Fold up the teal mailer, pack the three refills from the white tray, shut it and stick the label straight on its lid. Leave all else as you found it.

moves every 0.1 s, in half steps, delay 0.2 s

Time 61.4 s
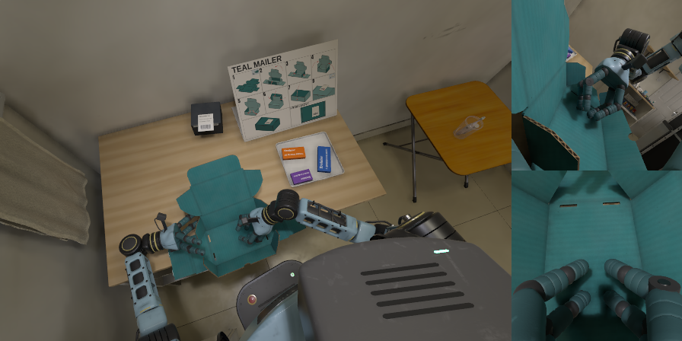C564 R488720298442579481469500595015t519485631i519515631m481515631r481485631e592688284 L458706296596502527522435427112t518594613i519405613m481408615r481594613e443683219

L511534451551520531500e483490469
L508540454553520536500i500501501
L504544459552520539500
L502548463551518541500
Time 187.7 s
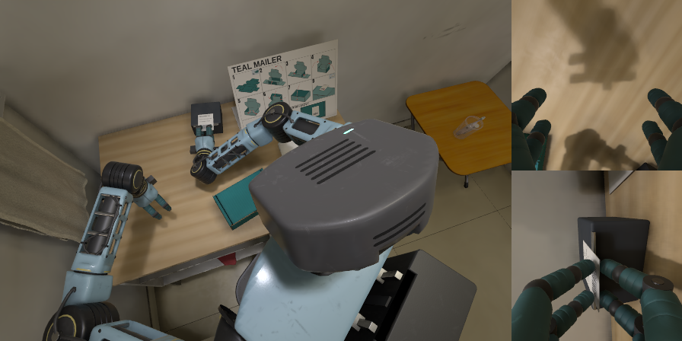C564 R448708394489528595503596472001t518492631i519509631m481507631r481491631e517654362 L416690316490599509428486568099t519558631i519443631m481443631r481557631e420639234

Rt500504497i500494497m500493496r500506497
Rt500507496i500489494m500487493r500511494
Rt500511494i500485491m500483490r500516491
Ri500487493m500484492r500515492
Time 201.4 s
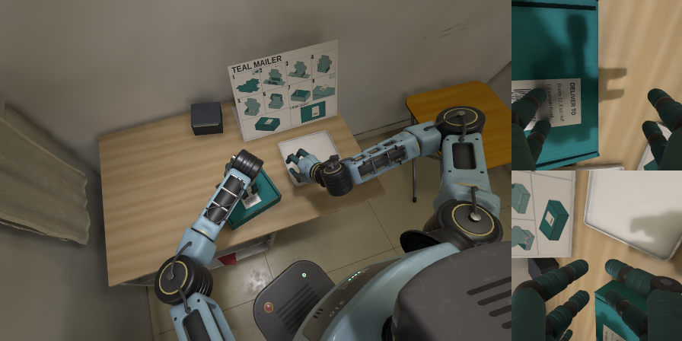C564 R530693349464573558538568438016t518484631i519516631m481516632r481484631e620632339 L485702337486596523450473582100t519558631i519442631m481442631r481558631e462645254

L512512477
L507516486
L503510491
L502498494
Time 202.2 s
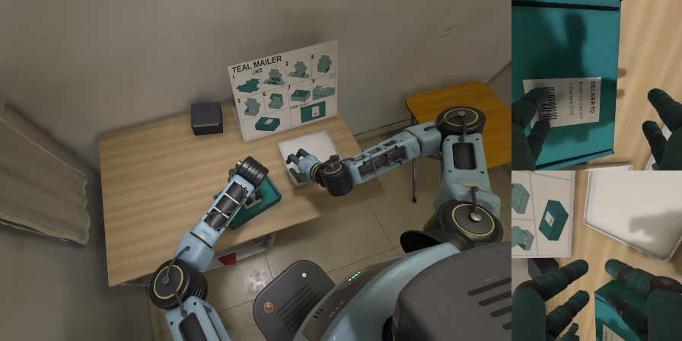C564 R530693349464573558538568438016t518484631i519516631m481516632r481484631e620632339 L487702333486596523449473582099t519558631i519442631m481442631r481558631e459645252

L419450448489500494500
L402460428488500492500
L389466412488500492500
L379472403488500492500
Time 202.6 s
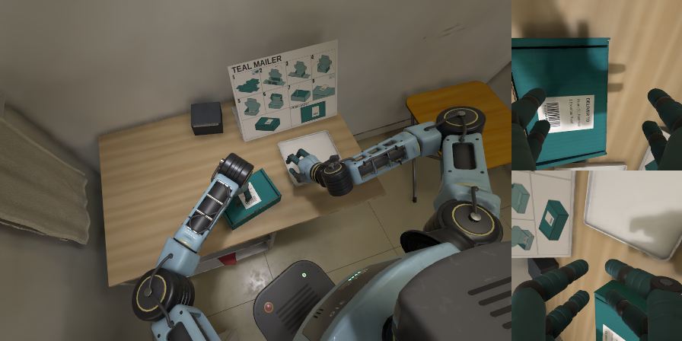C564 R530693349464573558538568438016t518484631i519516631m481516632r481484631e620632339 L476694326489598518449479583099t519558631i519442631m481442631r481558631e451642246

L396478415489500494500
R501498498 L433486443
hold
hold
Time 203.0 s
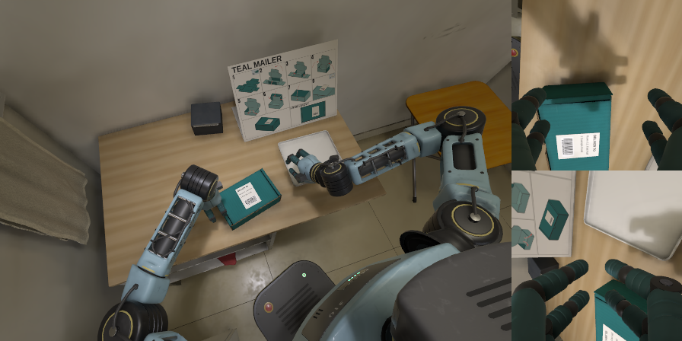C564 R530693349464573558538568438016t518484631i519516631m481516632r481484631e620632339 L459691313493599513448485584099t519558631i519442631m481442631r481558631e442640233

hold
L499500497
hold
hold
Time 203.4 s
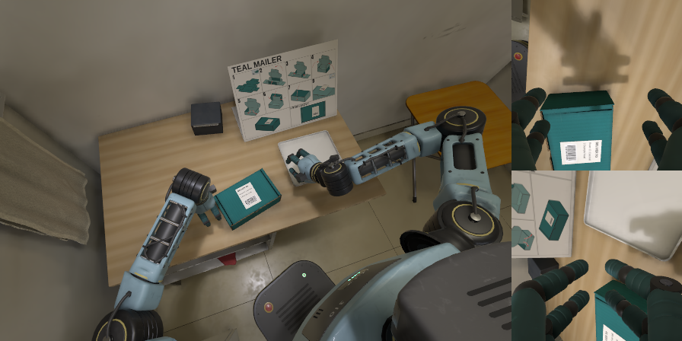C564 R530693349464573558538568438016t518484631i519516631m481516632r481484631e620632339 L458691312493599512448486584099t519558631i519442631m481442631r481558631e441640232

L499500497
R501498496 L497500497
hold
hold
hold
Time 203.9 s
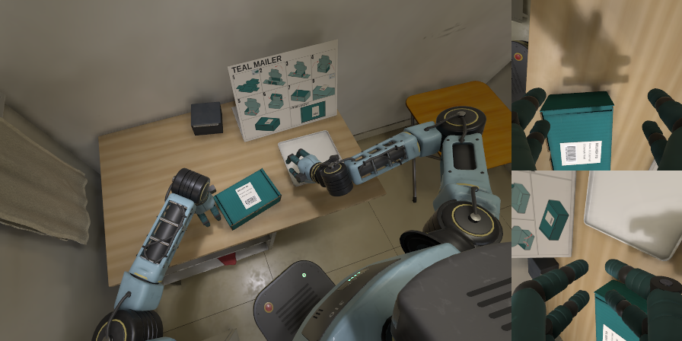C564 R530693349464573558538568438016t518484631i519516631m481516632r481484631e620632339 L457691312493599512448486584099t519558631i519442631m481442631r481558631e441640231

hold
hold
hold
hold
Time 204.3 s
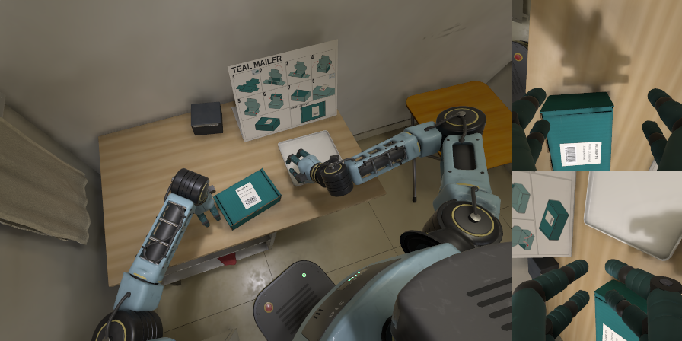C564 R530693349464573558538568438016t518484631i519516631m481516632r481484631e620632339 L457691312493599512448486584099t519558631i519442631m481442631r481558631e441640231

hold
hold
hold
hold
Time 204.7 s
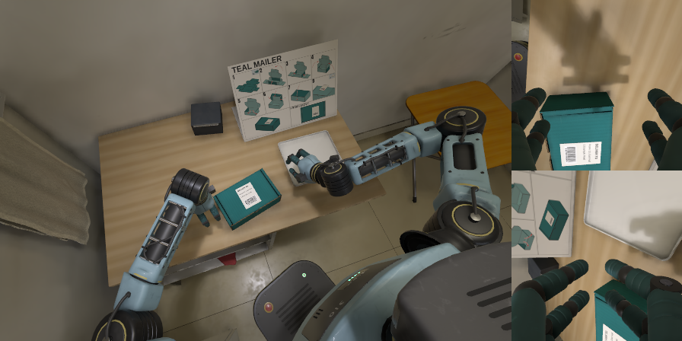C564 R530693349464573558538568438016t518484631i519516631m481516632r481484631e620632339 L457691312493599512448486584099t519558631i519442631m481442631r481558631e441640231

done
